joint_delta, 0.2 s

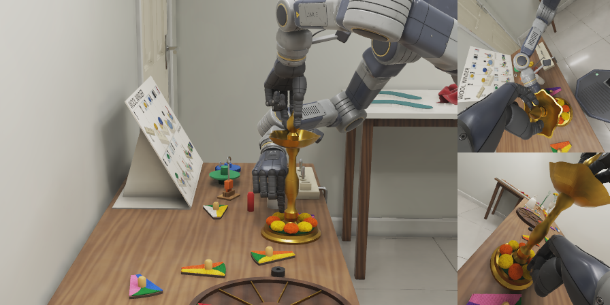R joints 70 45 -102 101 89 -50 -51, 395 -56 827, 1 35 -94, 31 89 34, 0, tips 21 44 81, 19 40 121, 6 43 74, -10 40 66, -22 39 60. L joints 22 111 -90 98 115 -64 -13, 376 -23 1030, -1 24 -97, -3 97 24, 32, tips 15 -23 124, 24 -70 125, 7 -71 126, -10 -40 66, -22 -39 59. Torso joints 557. Base. Camera 716 1360 1330, -14 -96 -25, -99 14 0

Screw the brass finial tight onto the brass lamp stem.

R501496495491497501491500t501500500i500499499m500500500r500500500l500499500 L508499522551374494826499t500500500m500500500r500500499l500500500 T499 B500500500
